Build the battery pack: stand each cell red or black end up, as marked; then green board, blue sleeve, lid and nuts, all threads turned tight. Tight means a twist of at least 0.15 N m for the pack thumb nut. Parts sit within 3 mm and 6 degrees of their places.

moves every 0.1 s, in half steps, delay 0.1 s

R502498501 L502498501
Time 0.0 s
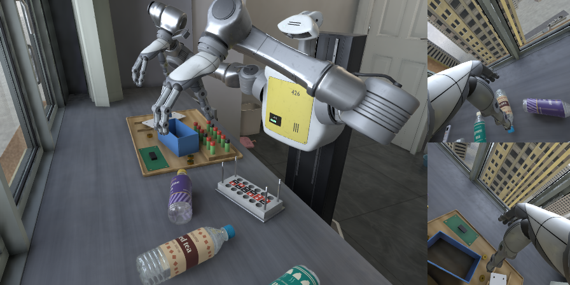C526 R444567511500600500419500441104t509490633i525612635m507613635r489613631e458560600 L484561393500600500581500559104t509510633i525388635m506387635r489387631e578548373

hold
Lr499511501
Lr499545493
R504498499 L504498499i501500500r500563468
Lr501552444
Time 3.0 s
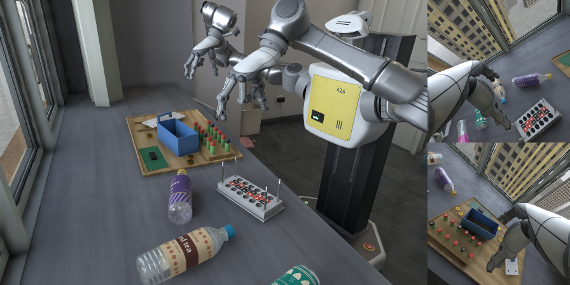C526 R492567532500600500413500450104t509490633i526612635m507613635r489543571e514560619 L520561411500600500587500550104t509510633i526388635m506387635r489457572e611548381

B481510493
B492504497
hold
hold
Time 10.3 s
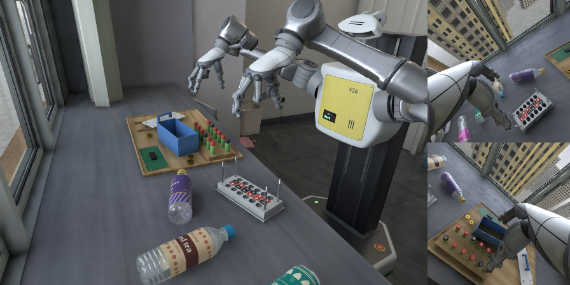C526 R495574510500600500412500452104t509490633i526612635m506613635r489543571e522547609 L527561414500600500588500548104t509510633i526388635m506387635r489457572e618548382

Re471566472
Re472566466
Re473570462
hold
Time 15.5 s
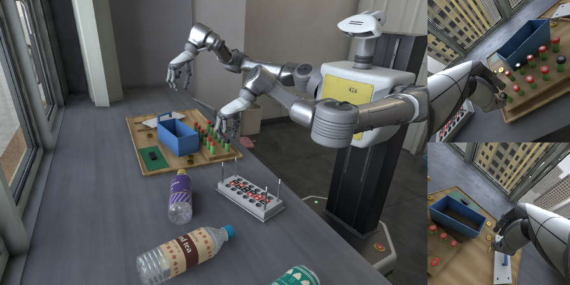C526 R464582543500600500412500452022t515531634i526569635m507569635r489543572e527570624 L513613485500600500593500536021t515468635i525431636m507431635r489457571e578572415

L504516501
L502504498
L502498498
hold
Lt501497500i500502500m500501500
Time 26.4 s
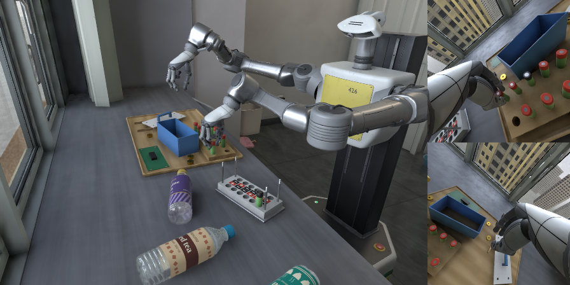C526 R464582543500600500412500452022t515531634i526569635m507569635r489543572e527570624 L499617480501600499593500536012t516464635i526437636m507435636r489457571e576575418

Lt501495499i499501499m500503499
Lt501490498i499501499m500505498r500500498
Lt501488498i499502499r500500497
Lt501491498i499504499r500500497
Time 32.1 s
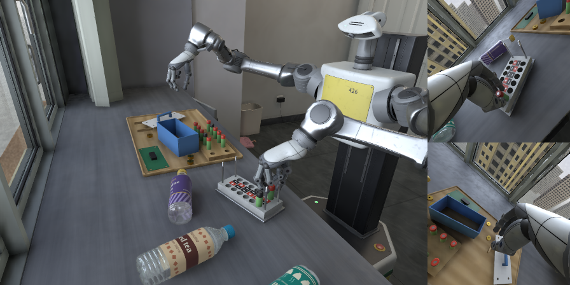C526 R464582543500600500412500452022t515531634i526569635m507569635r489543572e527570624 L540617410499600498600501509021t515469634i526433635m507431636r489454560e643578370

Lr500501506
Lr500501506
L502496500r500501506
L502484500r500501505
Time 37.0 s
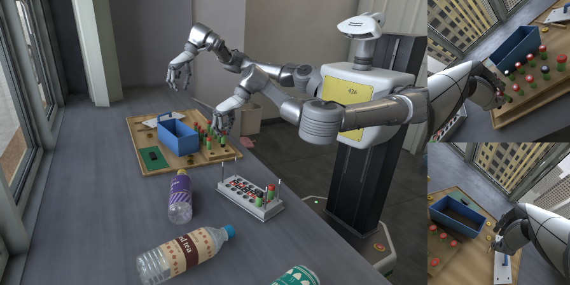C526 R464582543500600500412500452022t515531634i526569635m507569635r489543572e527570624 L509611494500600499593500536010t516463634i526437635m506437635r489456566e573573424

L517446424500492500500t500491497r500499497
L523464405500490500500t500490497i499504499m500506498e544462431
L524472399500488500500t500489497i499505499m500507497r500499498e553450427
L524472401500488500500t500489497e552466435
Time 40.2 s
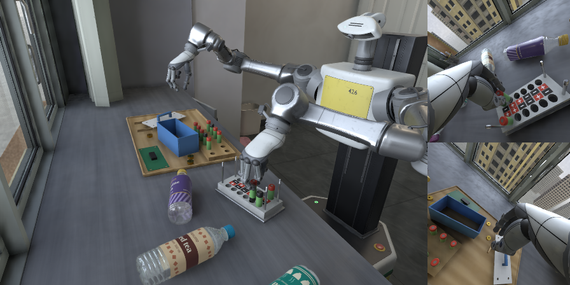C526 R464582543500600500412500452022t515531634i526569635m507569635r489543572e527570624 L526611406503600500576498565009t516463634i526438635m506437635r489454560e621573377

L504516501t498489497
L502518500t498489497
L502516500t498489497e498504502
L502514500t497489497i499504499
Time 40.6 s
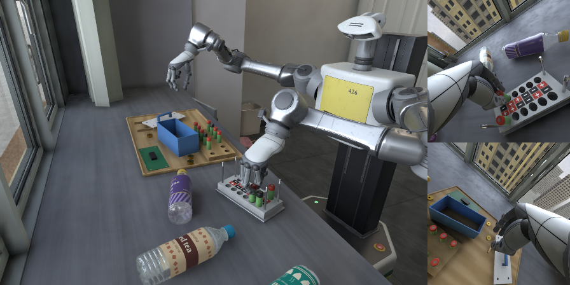C526 R464582543500600500412500452022t515531634i526569635m507569635r489543572e527570624 L527615406503600500576498565009t516463635i526438635m506437635r489454560e621574376

L502508500t497489497
Lt497489496
Lt497489496
Lt497490496
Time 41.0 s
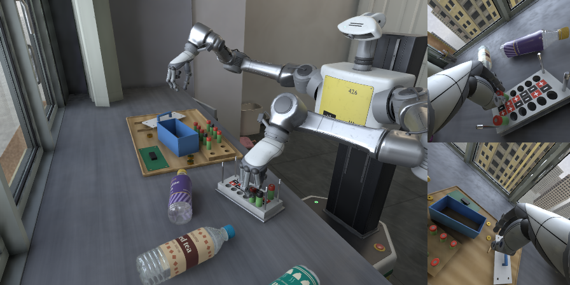C526 R464582543500600500412500452022t515531634i526569635m507569635r489543572e527570624 L526617407503600500576498565009t516463634i525437636m506437635r489454560e621575376

Lt497490496
Lt498495498i500502499m500504498
Lt500500501i500499500m500500501
Lm500499500
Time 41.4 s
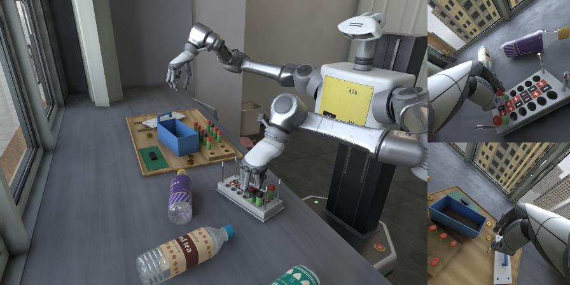C526 R464582543500600500412500452022t515531634i526569635m507569635r489543572e527570624 L526617407503600500576498565010t516463634i525438635m506437635r489454560e621575376

Lt500499500i500499500m500499500
Lt500500499i500499500m500499499
Lt500501499i500498500m500499500
Lt499505500i500494500m500495500r500500501
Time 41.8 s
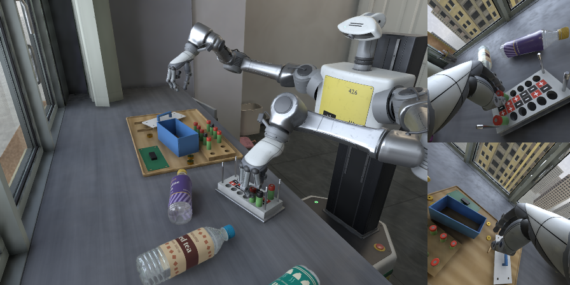C526 R464582543500600500412500452022t515531634i526569635m507569635r489543572e527570624 L526617407503600500576498565013t516464635i526436636m506435635r489454560e621575376

Lt499505500m500494500r500502505
Lt500503500m500497500r500503507
Li500499500r500503507
L502498498t500499500r500501506
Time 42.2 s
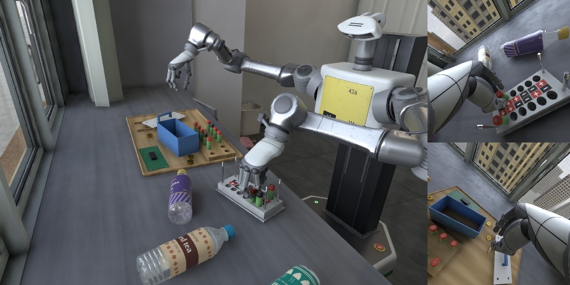C526 R464582543500600500412500452022t515531634i526569635m507569635r489543572e527570624 L526617407503600500576498565023t515469634i526430636m506430635r489456565e621575376

L502496498
L502484498
L502466500r500500501
L501442506
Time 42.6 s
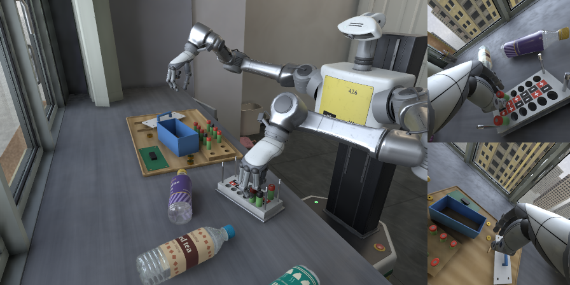C526 R464582543500600500412500452022t515531634i526569635m507569635r489543572e527570624 L526615406503600500576498565022t515468634i526430636m506430635r489457571e621573377

L497422516
L488428538
L476458569
L466486591e426488543
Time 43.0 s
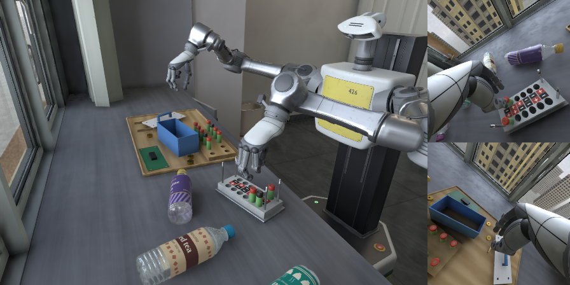C526 R464582543500600500412500452022t515531634i526569635m507569635r489543572e527570624 L525602410503600500576498565022t515468634i526430636m506430635r489457571e618567379

L464502599500498502500e423496548
L466510599e427504549
L466512599502500502500
L464512599
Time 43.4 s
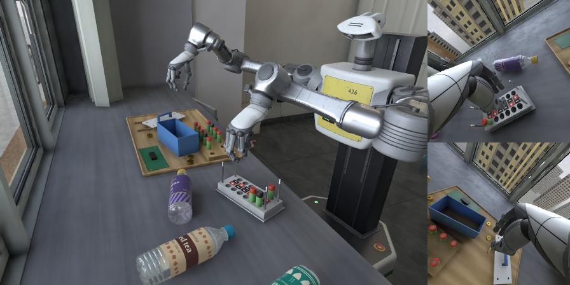C526 R464582543500600500412500452022t515531634i526569635m507569635r489543572e527570624 L517601431502600500575499566022t515468634i526430636m506430635r489457571e602566388

L464514599
L466512599500500502500
L466512599e441484572
L467512597e446466577
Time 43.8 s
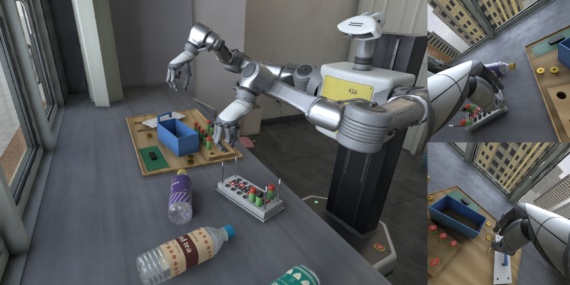C526 R464582543500600500412500452022t515531634i526569635m507569635r489543572e527570624 L509604452502600500575499566022t515468634i526430636m506430635r489457571e587567402

L467510597502500502500e450482578
L467510597e448500586
L465512597e452504590
L468518590499500504500
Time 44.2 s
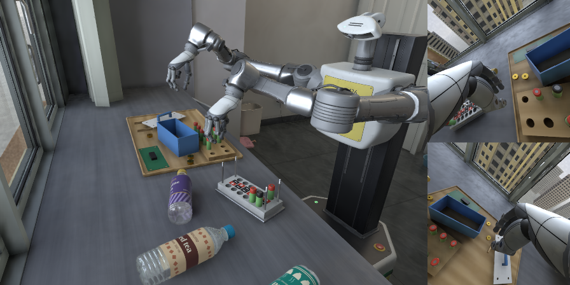C526 R464582543500600500412500452022t515531634i526569635m507569635r489543572e527570624 L501607473502600500575499566022t515468634i526430636m506430635r489457571e576563419

L475528573
L484534548
L496538522
L501528504502500502500
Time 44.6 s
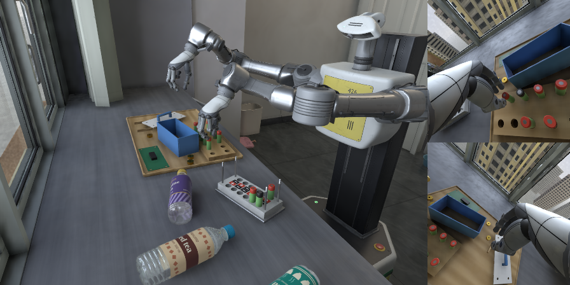C526 R464582543500600500412500452022t515531634i526569635m507569635r489543572e527570624 L495613489501600500575500566022t515468634i526430636m506430635r489457571e569566434

L502512498
hold
hold
hold
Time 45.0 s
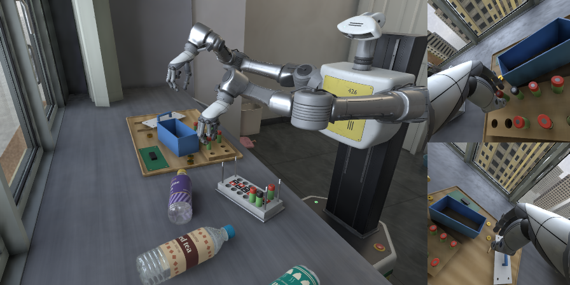C526 R464582543500600500412500452022t515531634i526569635m507569635r489543572e527570624 L495617490500600500575500566022t515468634i526430636m506430635r489457571e569569435

Lt501496500i500504500m501504500
Lt501495500i500506500m501505500
Lt501495500i500506500m500505500
Lt501495500i500506500m500506500
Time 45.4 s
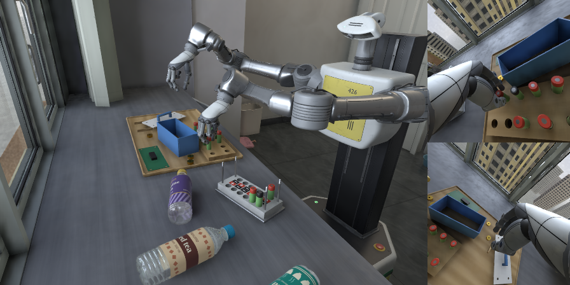C526 R464582543500600500412500452022t515531634i526569635m507569635r489543572e527570624 L495617490500600500575500566014t516465634i526434636m507434636r489457571e569569435

Lt500501500i500506500m500501500
Lt500499499i500503499m500502499
Lt501493498i499502499m500503498
Lt502487497i499502499m499505498r500499497
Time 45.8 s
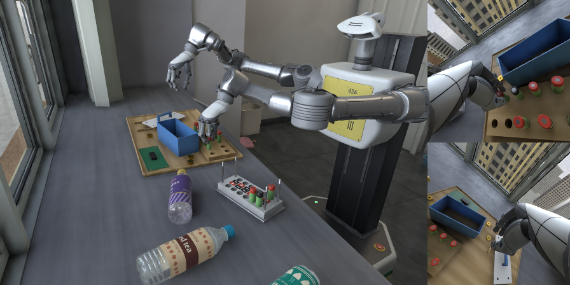C526 R464582543500600500412500452022t515531634i526569635m507569635r489543572e527570624 L495617490500600500575500566012t516465635i526439636m507436636r489457571e569569435

L504486499t501489497i499503499r500500497
L504468499t501491497r500500497
L505446493t501492498m500505498r500500497
L512428480t501492498i499504498r500500497
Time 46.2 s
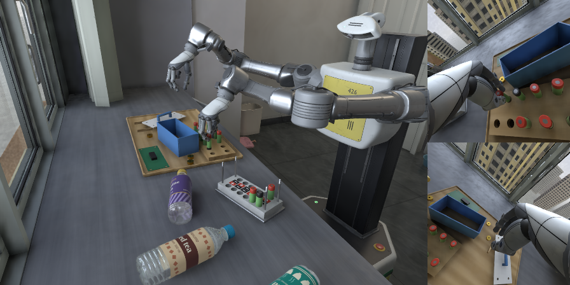C526 R464582543500600500412500452022t515531634i526569635m507569635r489543572e527570624 L495613490500600500575500566010t516463634i526438636m506436636r489457568e569567434

L525430456t501491498i499505498r500500497e520460461
L540452430t501489497m500506498r500499497e533454437
L548468414t501488496i499506498m500506497r500499497e546452419
L551476408500500498500t501488496r500499497e551468416
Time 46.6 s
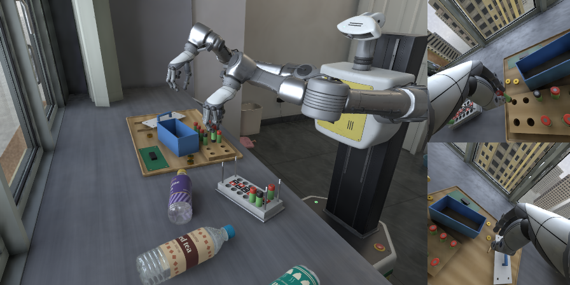C526 R464582543500600500412500452022t515531634i526569635m507569635r489543572e527570624 L501601479499600500575501566010t516463634i526438635m507436636r489456564e573559426

L553478408t501488496r500499498e553486419
L553480408t501489496e556494421
L551480408t501489496r500498499e562496423
L551478408t501489497e565496427
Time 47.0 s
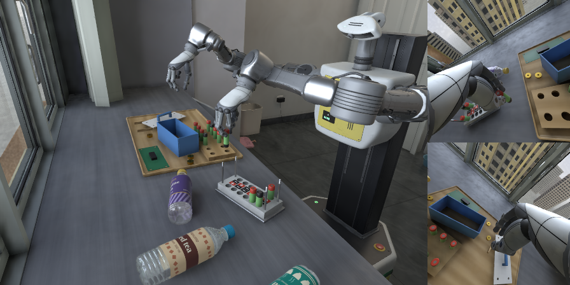C526 R464582543500600500412500452022t515531634i526569635m507569635r489543572e527570624 L513596457499600500575500566009t516463634i526438635m507436635r489454561e589553404

L551480408t501489497e568496432
L553480408t500489497e572496437
L553478408t501488497e575494441
L550478410t501488497
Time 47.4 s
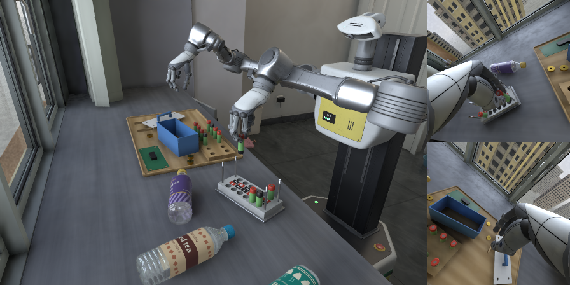C526 R464582543500600500412500452022t515531634i526569635m507569635r489543572e527570624 L522592440499600500575500566009t516463634i526438635m507436635r489453560e601553393

L550484410t500488497
L550490412t500488496
L544512421t500488496
L534542440t500488496
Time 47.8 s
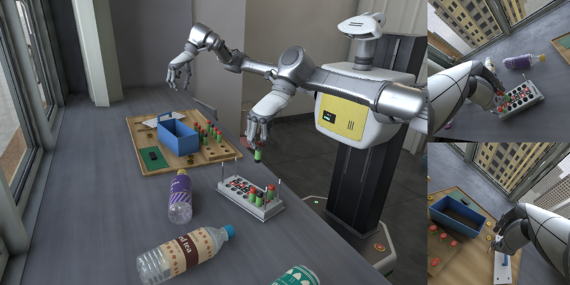C526 R464582543500600500412500452022t515531634i526569635m507569635r489543572e527570625 L532590421500600500575500566009t516463634i526438635m507436635r489453560e618552381

L521564463t500489496
L511574484t500490497i499505499m500506498e513536488
L503566496t500492498i499504499m500505499
L502550500t500492498
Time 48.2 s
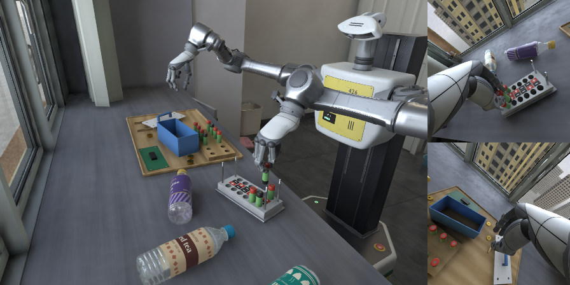C526 R464582543500600500412500452022t515531634i526569635m507569635r489543572e527570625 L536604414500600500575500566010t516463634i526438636m507436636r489453560e627559376

L502528500500502500500t500492498
L504512501t500491498
Lt500491498
Lt500491498
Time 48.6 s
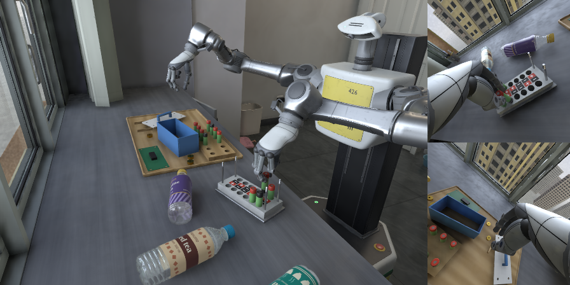C526 R464582543500600500412500452022t515531634i526569635m507569635r489543572e527570624 L536610414500600500576500565010t516463635i526438636m507436636r489453560e626563375

Lt500491497m499505497
L502498500498500500500t500491497
L502498500492500500500t500491497
L502502502492500500500t500491497m500504498
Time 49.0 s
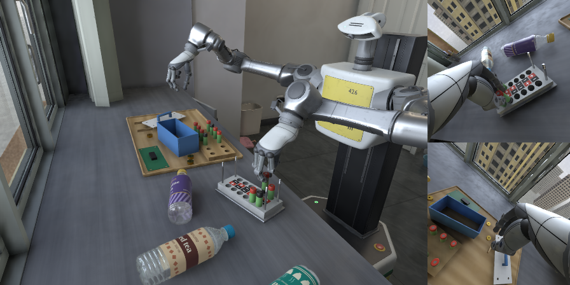C526 R464582543500600500412500452022t515531634i526569635m507569635r489543572e527570624 L536610414501600499576500565010t516463634i526438636m506436635r489453560e626563376

L502506502t500491498
L502510500498500500500t500491498
L502512498t500492498
L502516498t500491497
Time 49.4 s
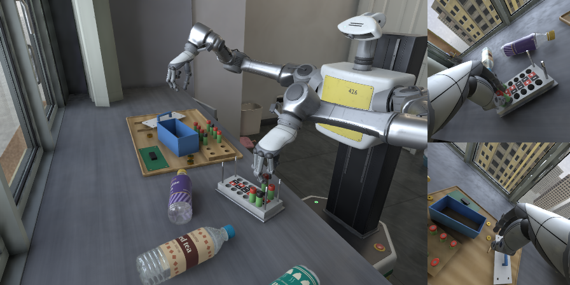C526 R464582543500600500412500452022t515531634i526569635m507569635r489543572e527570624 L536611415501600495576502565010t516463635i526438636m507436635r489453560e625564376

L502520498t500491497
L502524498t500490497m500505498
L502520498t500489497i499505498
L504514499t500488497i498506498
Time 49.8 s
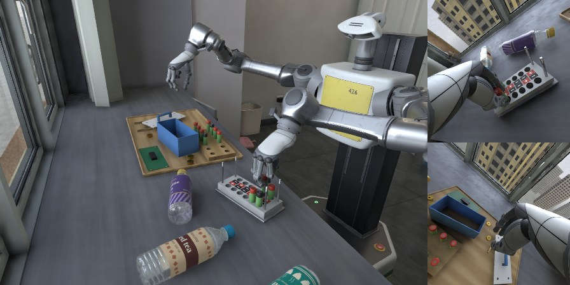C526 R464582543500600500412500452022t515531634i526569635m507569635r489543572e527570624 L536615415501600495576503565009t516463634i526438636m507437635r489453560e624566376

L504508499t500488497
Lt500489497
Lt500489497
Lt500489497
L502500498t500489497
L502490498t500489497
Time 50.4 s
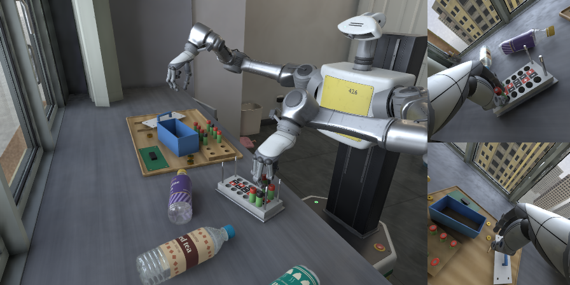C526 R464582543500600500412500452022t515531634i526569635m507569635r489543572e527570624 L536615415501600495576503565009t516462634i526437636m507437635r489453560e624567376

L504484499t499489496
Lt499489496
Lt499489496
L502498500t499489497m500505499
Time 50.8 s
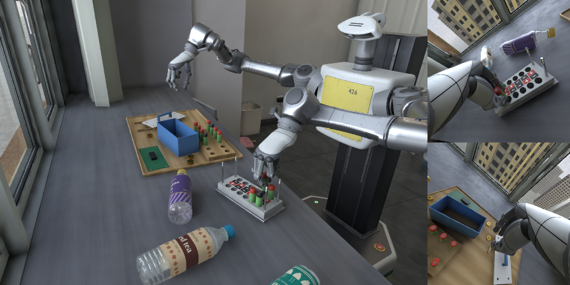C526 R464582543500600500412500452022t515531634i526569635m507569635r489543572e527570624 L536614414501600495576502565009t516462634i526437636m507437635r489453560e625566376

Lt499489497
Lt499489496i499507497
L502498500502500502500t499489496
L504498499507500507500t499489497
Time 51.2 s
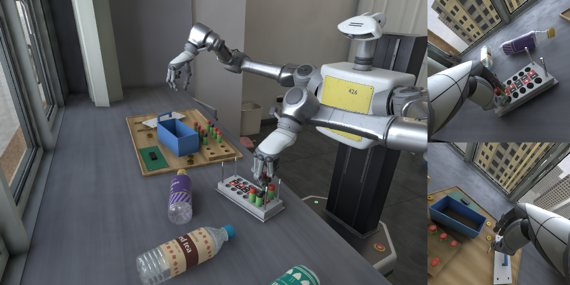C526 R464582543500600500412500452022t515531634i526569635m507569635r489543572e527570624 L536614414501600495576502565009t516463634i526438635m507437636r489453560e625566376

L507498497509500514500t499489497
L507498495513500519500t499488497
L507498495513500517500t499488496m500504498
L505498497508500510500t499488496
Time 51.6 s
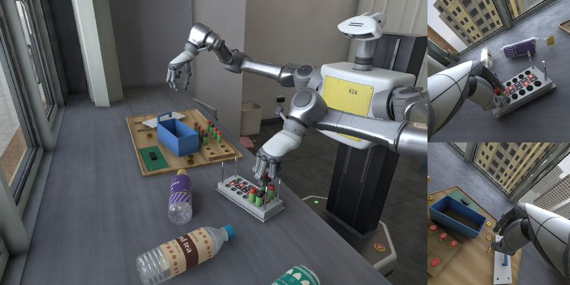C526 R464582543500600500412500452022t515531634i526569635m507569635r489543572e527570624 L536614414489599504575506565009t516463634i526438635m507437636r489453560e632569373

L502498500503500505500t499489496
Lt499489496
Lt499489497
Lt499489497
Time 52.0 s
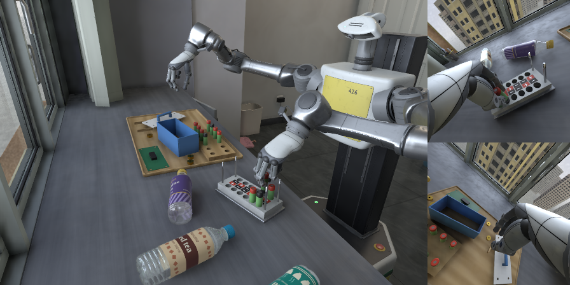C526 R464582543500600500412500452022t515531634i526569635m507569635r489543572e527570624 L536614414487599505575506566009t516463634i526438635m507437635r489453560e633570373

L502498498498500500500t499489497
L502500498496500499500t499489496
L502504500t499489496
L504510501t499489496e495498503
